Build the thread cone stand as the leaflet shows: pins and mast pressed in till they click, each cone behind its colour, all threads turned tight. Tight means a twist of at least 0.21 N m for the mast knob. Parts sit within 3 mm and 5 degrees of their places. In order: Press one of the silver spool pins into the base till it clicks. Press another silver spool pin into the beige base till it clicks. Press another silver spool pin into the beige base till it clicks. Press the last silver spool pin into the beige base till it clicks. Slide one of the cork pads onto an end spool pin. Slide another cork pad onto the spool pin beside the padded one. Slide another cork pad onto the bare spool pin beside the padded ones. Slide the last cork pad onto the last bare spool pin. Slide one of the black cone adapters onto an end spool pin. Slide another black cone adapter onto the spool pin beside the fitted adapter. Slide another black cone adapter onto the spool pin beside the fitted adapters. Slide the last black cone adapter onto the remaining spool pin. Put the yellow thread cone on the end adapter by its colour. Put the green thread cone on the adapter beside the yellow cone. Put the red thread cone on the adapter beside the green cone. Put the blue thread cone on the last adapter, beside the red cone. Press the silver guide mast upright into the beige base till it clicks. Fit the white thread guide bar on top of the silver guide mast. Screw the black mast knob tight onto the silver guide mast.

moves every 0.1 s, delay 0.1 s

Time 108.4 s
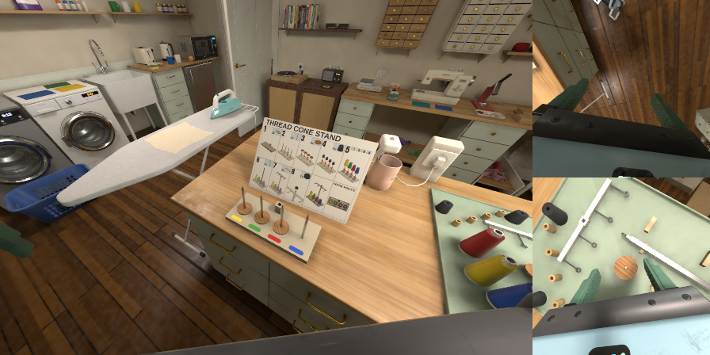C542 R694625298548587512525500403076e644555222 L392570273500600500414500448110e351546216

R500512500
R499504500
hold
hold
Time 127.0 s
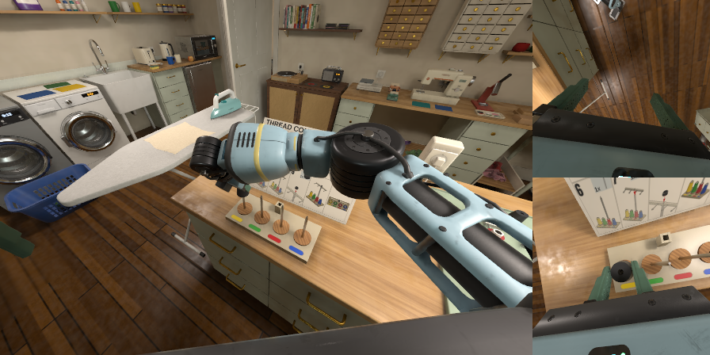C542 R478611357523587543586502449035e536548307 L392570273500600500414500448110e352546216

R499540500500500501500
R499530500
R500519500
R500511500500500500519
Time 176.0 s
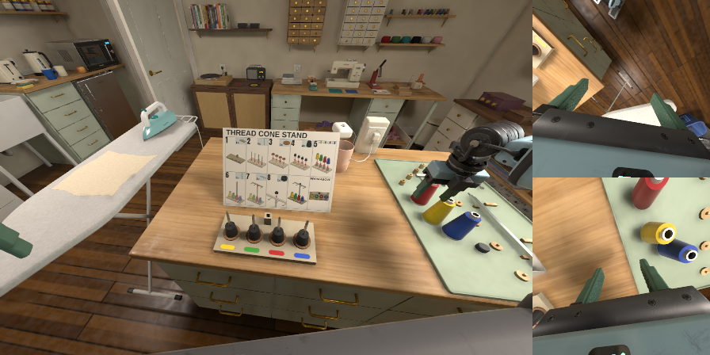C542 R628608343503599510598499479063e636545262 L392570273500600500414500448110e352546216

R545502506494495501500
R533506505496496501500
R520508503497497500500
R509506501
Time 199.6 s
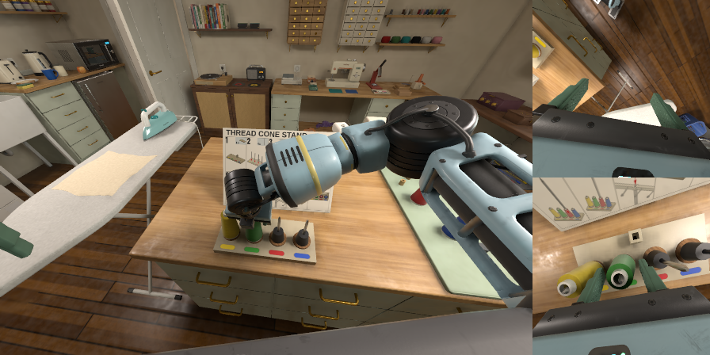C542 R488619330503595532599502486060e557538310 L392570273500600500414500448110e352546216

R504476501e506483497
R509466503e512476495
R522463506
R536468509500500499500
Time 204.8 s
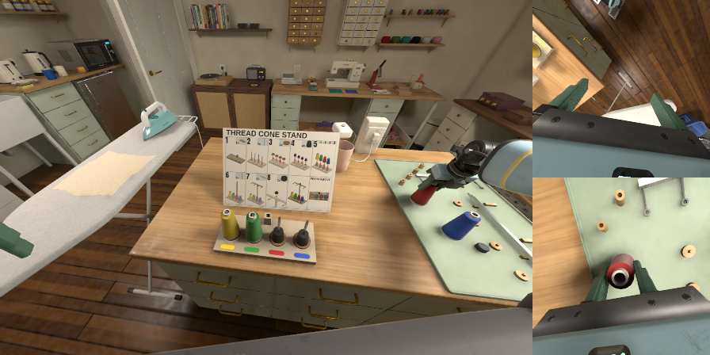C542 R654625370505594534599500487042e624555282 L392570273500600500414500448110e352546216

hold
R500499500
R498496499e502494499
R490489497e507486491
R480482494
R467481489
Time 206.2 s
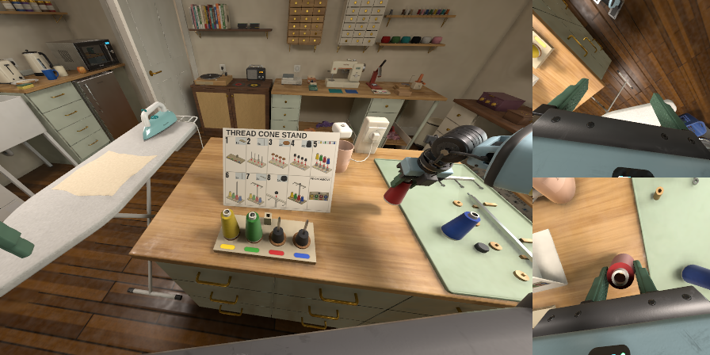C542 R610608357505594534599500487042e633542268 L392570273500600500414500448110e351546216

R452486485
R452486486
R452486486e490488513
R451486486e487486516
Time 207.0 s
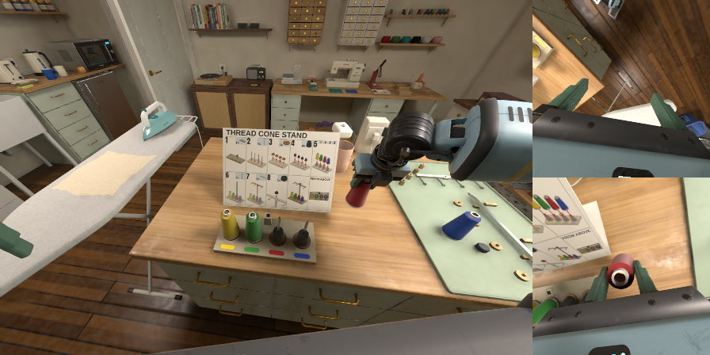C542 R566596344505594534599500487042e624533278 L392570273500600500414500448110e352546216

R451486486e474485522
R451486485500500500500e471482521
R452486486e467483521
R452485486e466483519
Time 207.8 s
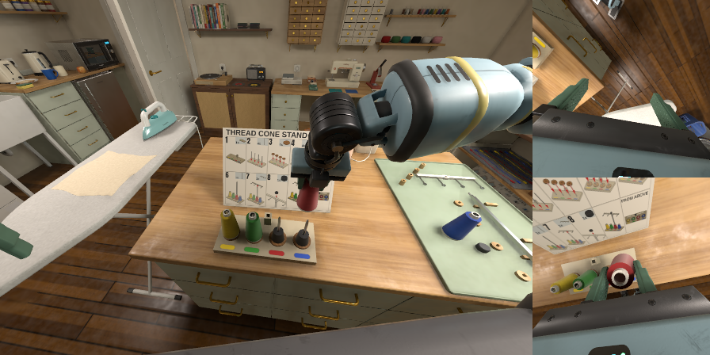C542 R523584331504594534599500487042e596518296 L392570273500600500414499448110e352545216

R459500488
R473508492e472499508
R486513496e484502505
R496510499
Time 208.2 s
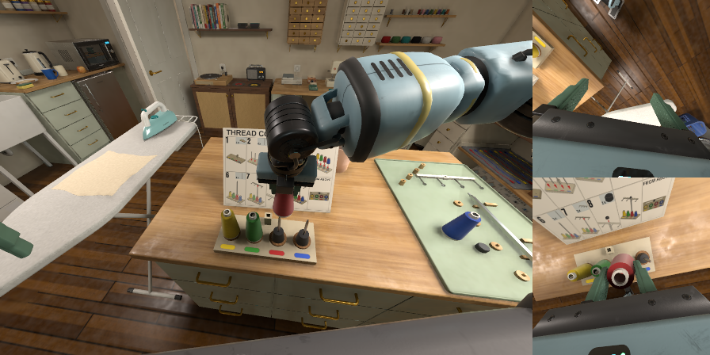C542 R508585327505594534599500487042e581516301 L392570273500600500414500448110e352546216

hold
hold
hold
hold
R500500500
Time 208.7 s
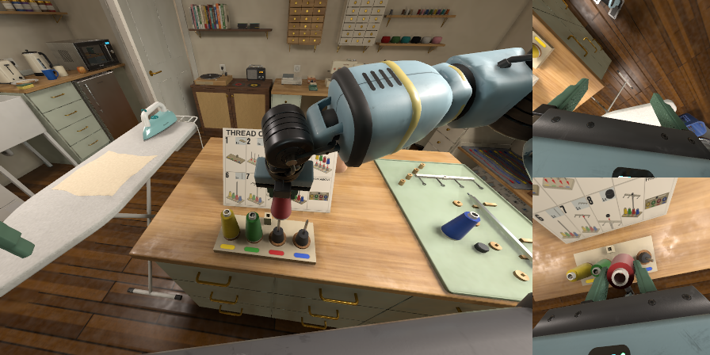C542 R507587327504594534599500487042e579517302 L392570273500600500414500448110e352546216

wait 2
R499509499
R498519499499500500500
R498530499499500501500
R499538500499500501500
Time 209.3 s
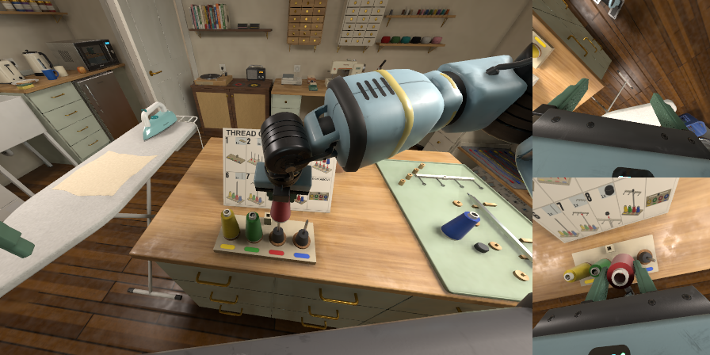C542 R507591327504594533599500487042e578519303 L392570273500600500414500448110e352546216

R500543499e493522509
R499542499e492520508
R499535499e493518506
R500527500
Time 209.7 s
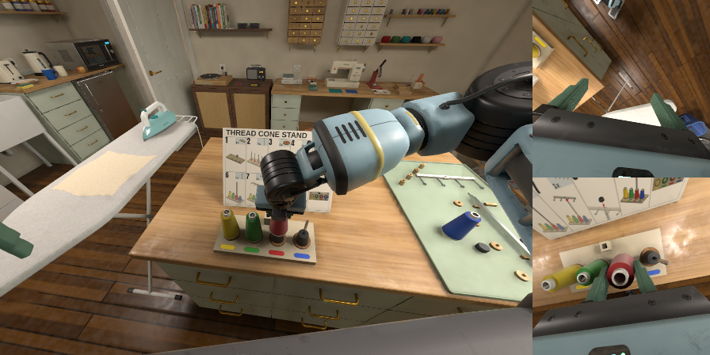C542 R506609327504595532599500487042e575528307 L392570273500600500414500448110e351546216

R500521500
R500516499500500500518
R500507500
hold
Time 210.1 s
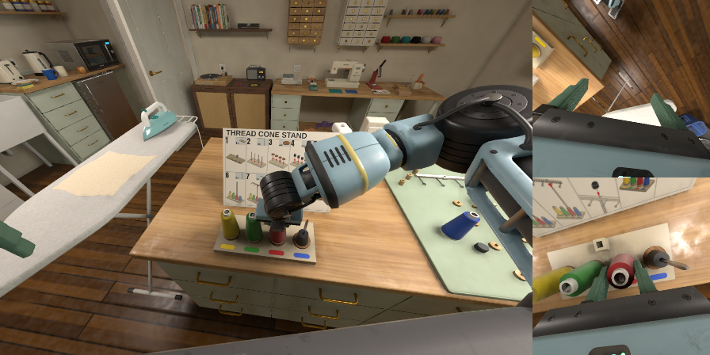C542 R506619327504595532599501487048e573535309 L392570273500600500414500448110e351546216

hold
hold
hold
R501495500
R501489500500500500504
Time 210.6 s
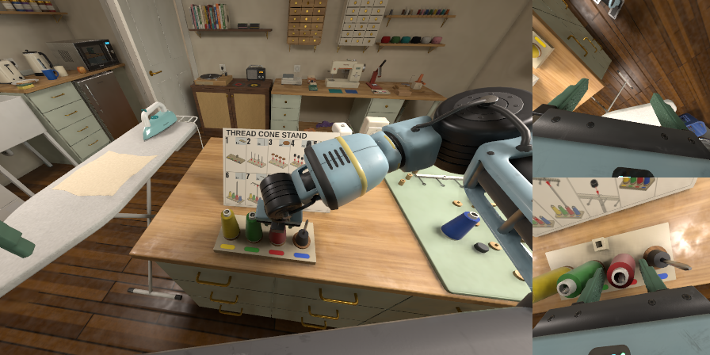C542 R506620327504595532599500487060e573535309 L392570273500600500414500448110e352546216

R504477500
R509467500499500500500
R522464502498500500500e527478488
R535468502497500500500e539479483
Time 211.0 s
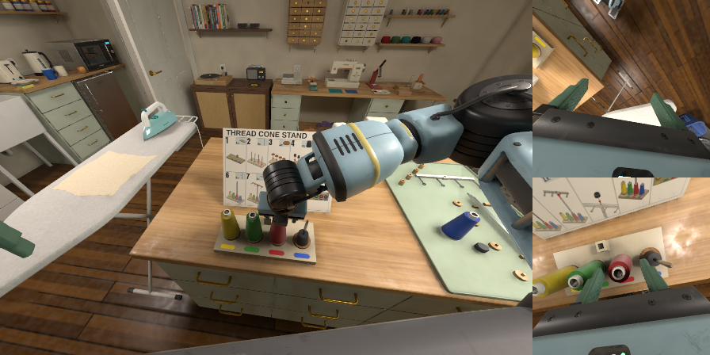C542 R508610327504595532599501487064e578530307 L392570273500600500414500448110e352546216

R545478502497500500500
R550487502497500500500
R552496502496500500500
R552501503496500500500e546508474
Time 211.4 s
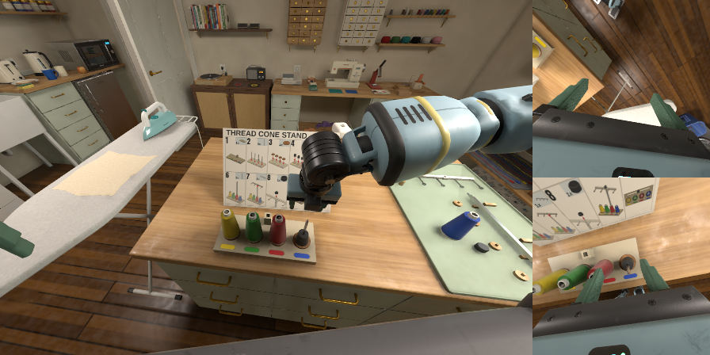C542 R527600328503596528599501487064e597525298 L392570273500600500414500448110e351546216

R552503502497500500500e543507471
R552503502497500500500
R552504502496500500500
R552504502496500500500
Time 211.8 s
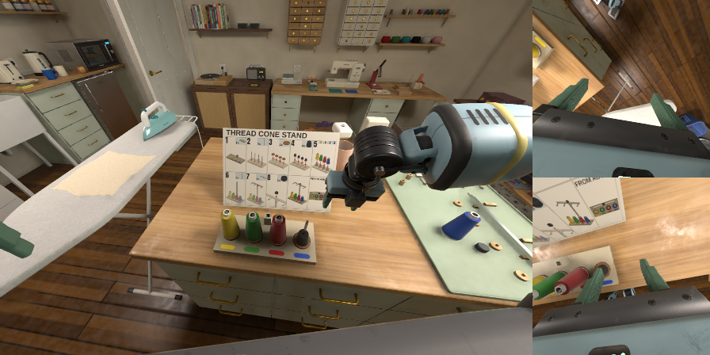C542 R550600329502597523599501488064e617529285 L392570273500600500414500448110e352546216

R552504502497501500500
R552504503497501500500e524511469
R552504502496500500500
R552503502496500500500
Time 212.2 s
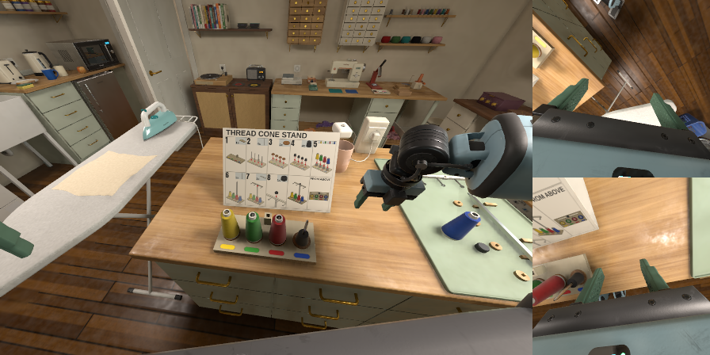C542 R573602330501598518599501487064e630535271 L392570273500600500414500448110e351546216

R553505502496500499500
R552504503497500500500
R551504502497500500500
R552503502497500500500
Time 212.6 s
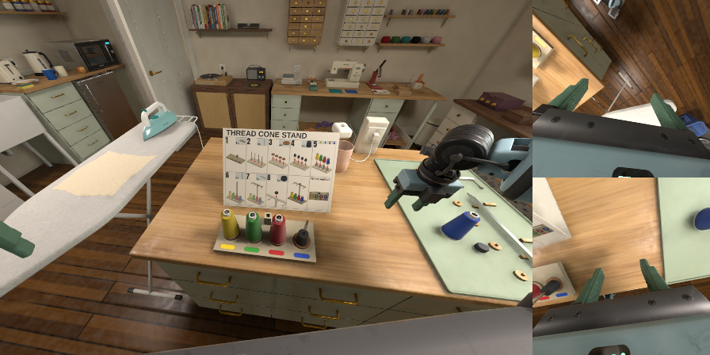C542 R597604331501599513599501487064e637542259 L392570273500600500414500448110e351546216

R552503503497500500500
R552504503496500500500
R551504502496500500500
R552503502497500500500
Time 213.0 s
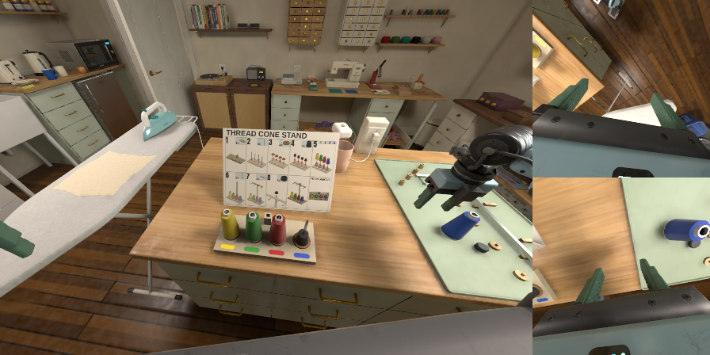C542 R620606332500600508599501488064e640545253 L392570273500600500414500448110e351546216

R552503502497500500500
R551504503497500500500
R549505503497500500500
R544506503497500499500
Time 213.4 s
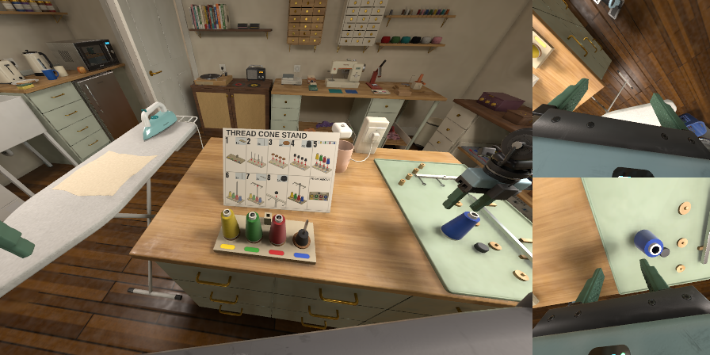C542 R643607332499600503599501488064e639546254 L392570273500600500414500448110e351546216

R532508502498500499500
R519510501
R509507501
hold
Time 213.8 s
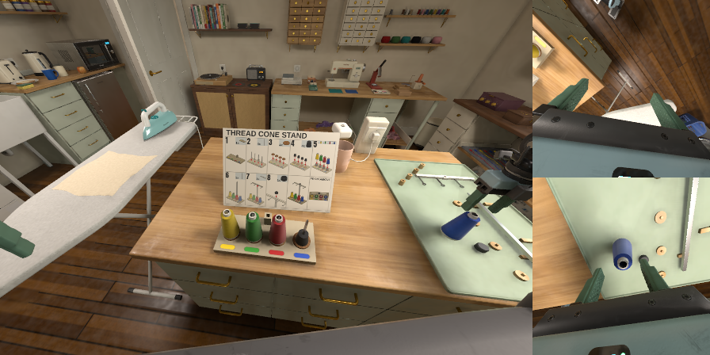C542 R658611333499600500599501488064e637546259 L392570273500600500414500448110e351546216

R500500501500500500500
hold
hold
hold
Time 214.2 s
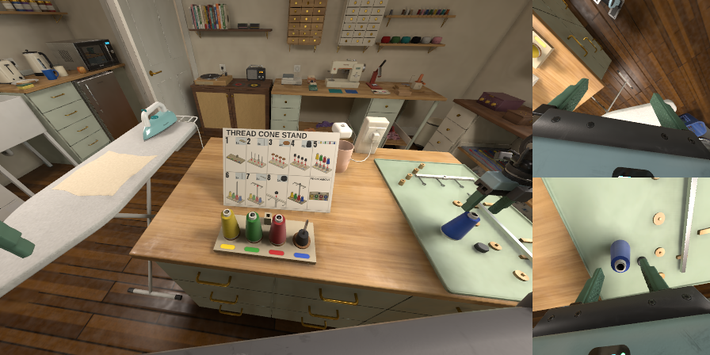C542 R659612333500600500599500488064e637546260 L392570273500600500414500448110e352546216

R498506498
R497514497
R498522498
R499525499
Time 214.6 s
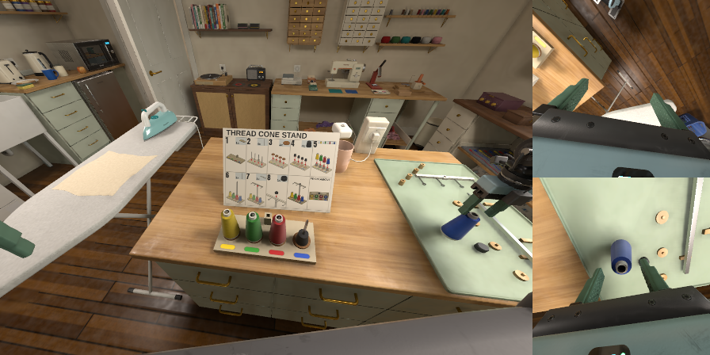C542 R658616332500600500599500488064e638547260 L392570273500600500414500448110e352546216

R499524499
R500520500499500500460
R500512500500500500460
R500504500500500500460
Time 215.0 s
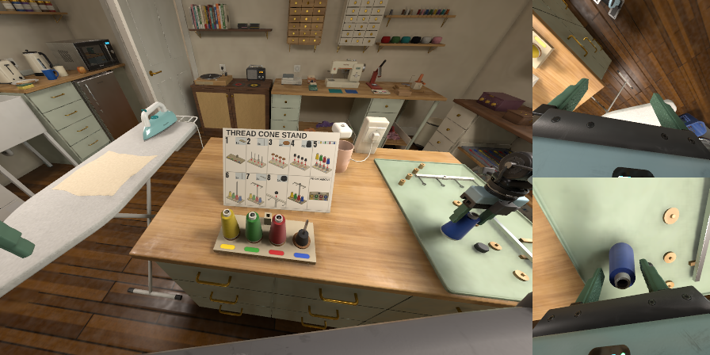C542 R658625332500600499599500487056e637550262 L392570273500600500414500448110e351546216

R500501499500500500460
R500501500500500500490
R500500500500500500490
R500500500500500500490
hold
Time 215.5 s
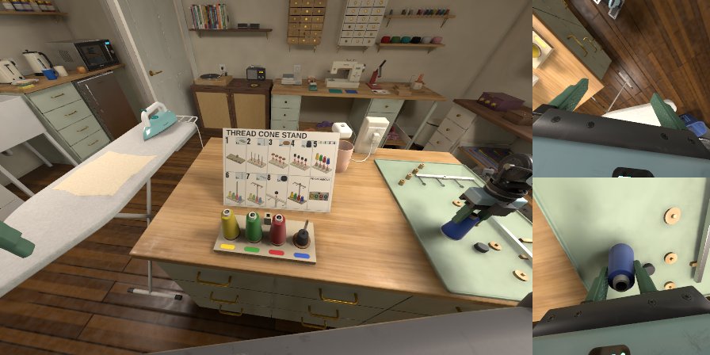C542 R658626332500600500599500487042e637550262 L392570273500600500414500448110e352546216

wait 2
R500499500
R498496500
R489488499
R478483499
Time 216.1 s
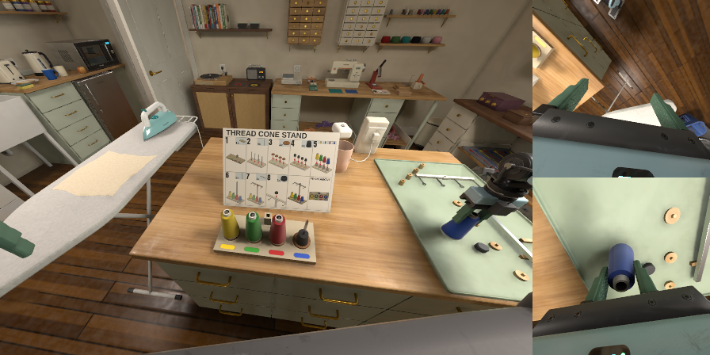C542 R657624332500600500599500487042e637550261 L392570273500600500414500448110e351546216

R466482498500500499500
R455483497
R450485496
R450486496
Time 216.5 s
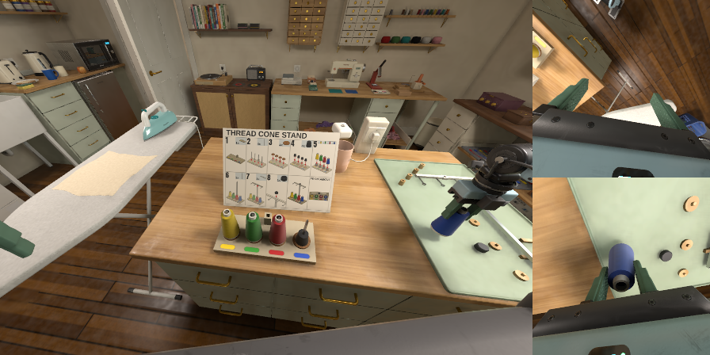C542 R640617331501600500599499487042e639548256 L392570273500600500414500448110e352546216

R450486496
R449485497500500500500e498493506
R449486497e496491510
R449486497
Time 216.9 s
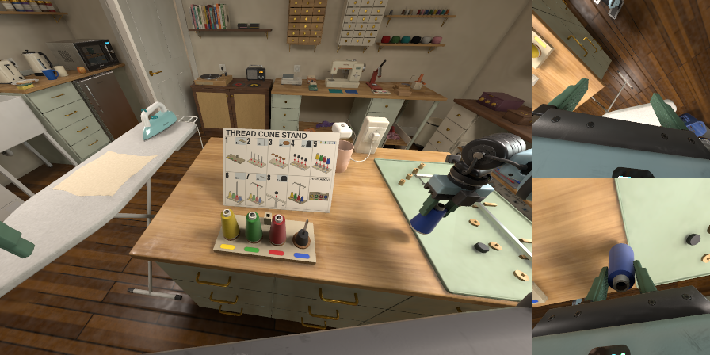C542 R618611330501600500599499487042e639547256 L392570273500600500414500448110e351546216

R449486496500500501500
R450486497
R450486497500500500500
R449486497e487487523
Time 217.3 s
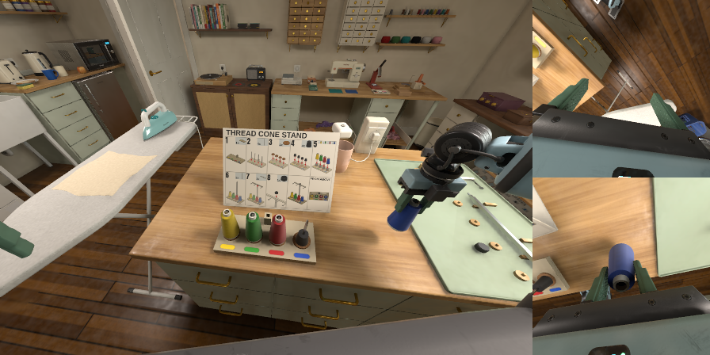C542 R595604328500600500599500487042e636543262 L392570273500600500414500448110e351546216

R449486496e485486524
R450486497e482486526
R450486497e480485526
R450486497501500500500e476484527
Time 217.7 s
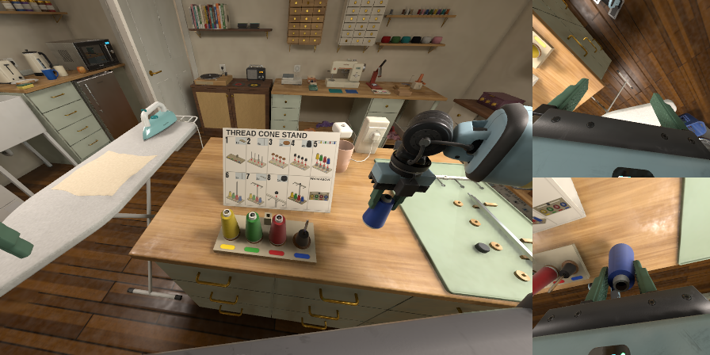C542 R573598326501600499599499487042e629537273 L392570273500600500414500448110e352545216

R449486497e473483527
R449487496
R450486497
R450486497
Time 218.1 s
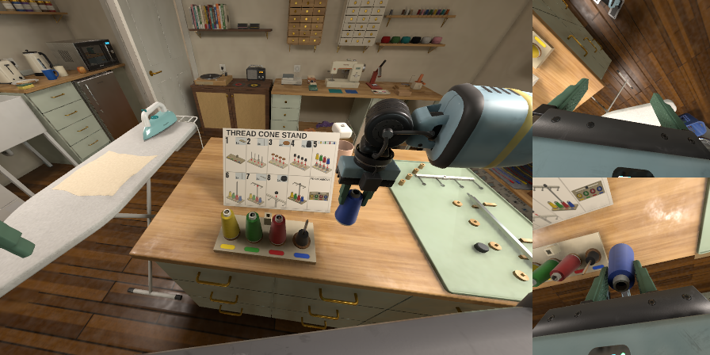C542 R550592325501600500599499487042e617531286 L392570273500600500414500448110e352546216

R452488497
R456491497e466488519
R466497498e472491514
R479502499
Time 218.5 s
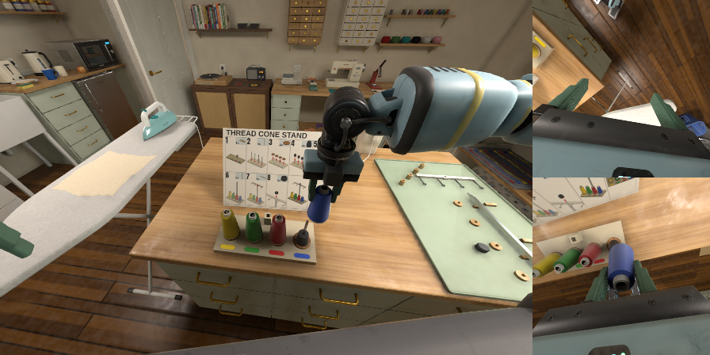C542 R530587324501600500599499487042e602525295 L392570273500600499414500448110e352545216

R490502499
hold
hold
hold
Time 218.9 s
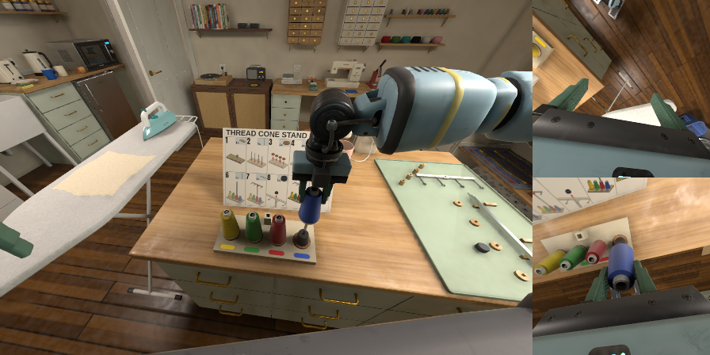C542 R526588323501600500599499487042e597524298 L392570273500600500414500448110e351546216

hold
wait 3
R500508500500500501500
R500518500499500503500
R500529500498500503500
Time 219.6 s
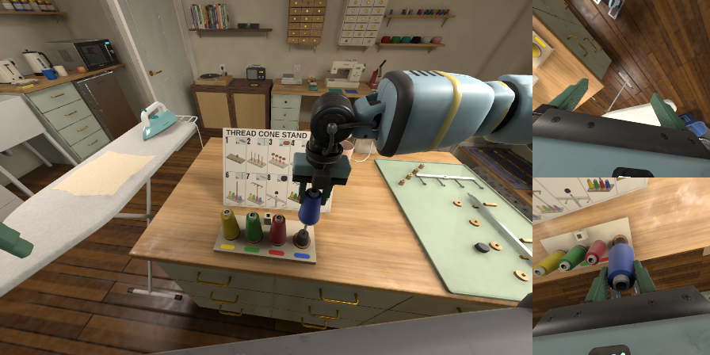C542 R526591323500600499599500487042e597525298 L392570273500600500414500448110e352546216

R500537501499500502500
R499541500
R499541499500500501500
R499535499e497514504
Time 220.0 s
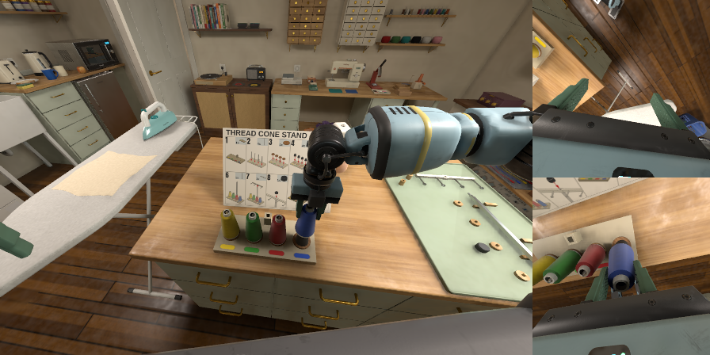C542 R525607324497600498599503487042e598533300 L392570273500600500414500448110e352546216

R500527500
R500519500
R500515499500500500518
R500507500
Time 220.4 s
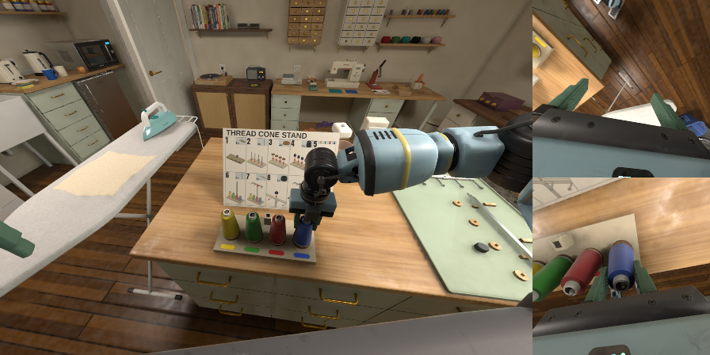C542 R526619324497600498599503487043e596540302 L392570273500600500414500448110e352546216

hold
R500500500
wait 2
R499500499
R498500499500500500460
R499500499500500500460
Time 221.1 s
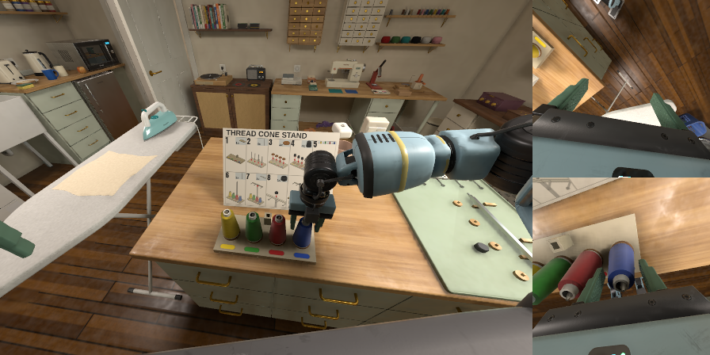C542 R525620324497600498599503487060e596541303 L392570273500600500414500448110e352546216

R500500500500500500460
R500500500500500500490
R500500500500500500490
R500499500500500500490
R500498500
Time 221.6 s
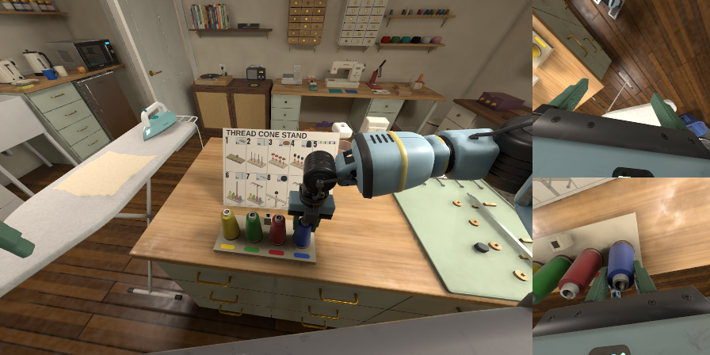C542 R525620324497600498599503487042e596541303 L392570273500600500414500448110e351546216

R501498501
R502499502
R501501501
R500502500500500500518
